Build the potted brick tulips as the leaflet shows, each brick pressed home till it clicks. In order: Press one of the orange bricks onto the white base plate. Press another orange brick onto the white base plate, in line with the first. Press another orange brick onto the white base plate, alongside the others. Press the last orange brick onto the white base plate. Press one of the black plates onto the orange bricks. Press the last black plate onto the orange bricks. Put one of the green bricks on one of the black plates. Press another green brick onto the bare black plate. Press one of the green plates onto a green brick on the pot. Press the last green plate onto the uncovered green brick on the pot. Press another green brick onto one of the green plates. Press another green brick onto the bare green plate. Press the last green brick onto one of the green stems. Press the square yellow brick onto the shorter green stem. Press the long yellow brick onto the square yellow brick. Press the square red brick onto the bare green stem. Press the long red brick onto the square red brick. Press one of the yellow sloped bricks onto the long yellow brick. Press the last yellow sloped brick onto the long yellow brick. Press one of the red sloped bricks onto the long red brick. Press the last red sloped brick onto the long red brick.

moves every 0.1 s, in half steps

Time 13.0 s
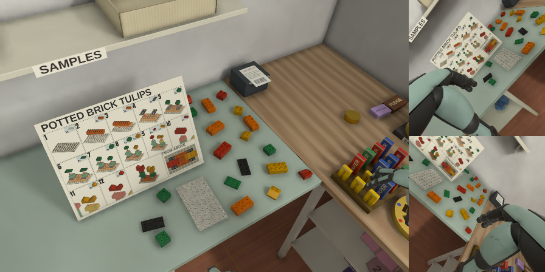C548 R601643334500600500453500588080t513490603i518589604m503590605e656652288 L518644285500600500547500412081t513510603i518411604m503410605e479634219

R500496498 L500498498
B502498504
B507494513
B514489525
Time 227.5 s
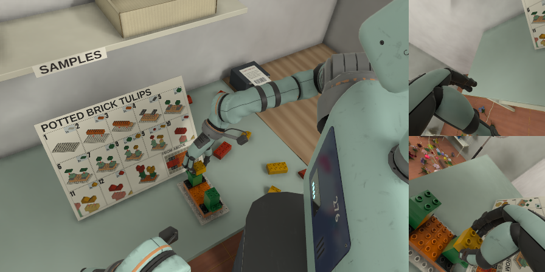C548 R503691387503600500415502448025t515519604i521558605m506557605e589635423 L466646288500600500599500485081t513510603i518411604m503410605e482595210

hold
hold
R495506502499494502500
R487514502498490503500
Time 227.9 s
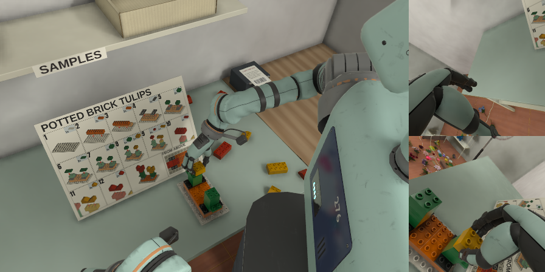C548 R503692388502600499416501446025t515519604i521558605m506557605e589635423 L466646288500600500599500485081t513510603i518411604m503410605e482595210

R487512502t501527491
R493508501
R498502499
R501498498
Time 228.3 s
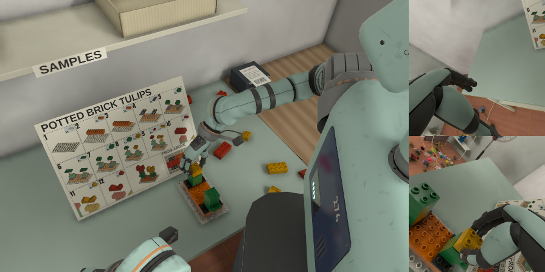C548 R500694388501600499417500444026t514519604i521558605m506557605e587636423 L466646288500600500599500485081t513510603i518411604m503410605e482595210

R501498498
hold
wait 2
R503502499t503532487i497483495m499484493
R503508499t503534486i497483494m499483493
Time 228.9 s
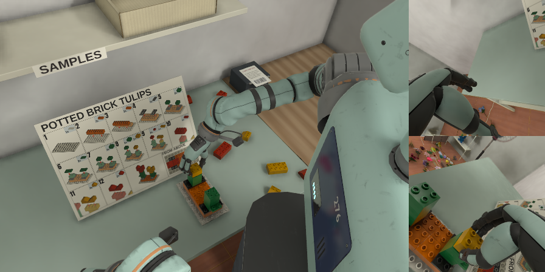C548 R500695388501600499417500444025t514519604i520558605m506557605e587636423 L466646288500600500599500485081t513510603i518411604m503410605e482595210

R503514499
R503518499
R503514499
hold
R503512499500500500500
hold
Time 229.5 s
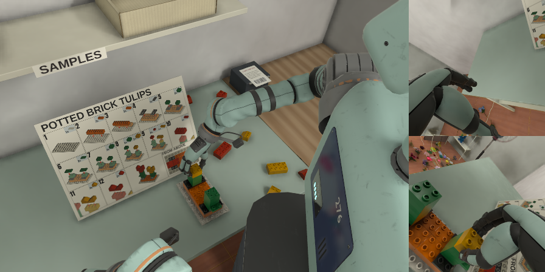C548 R500696388500600499417500444025t514519604i519557605m506557605e587637422 L467646288500600500599500485081t513510603i518411604m503410605e482595210

Rt502527491i499488496m499488495
R503504499t500509498i500496499m500496499
R503494499t500499500i500501500m500501500
R503494499t500499500i500501500m500501500
Rt500498500i500501500m500501500
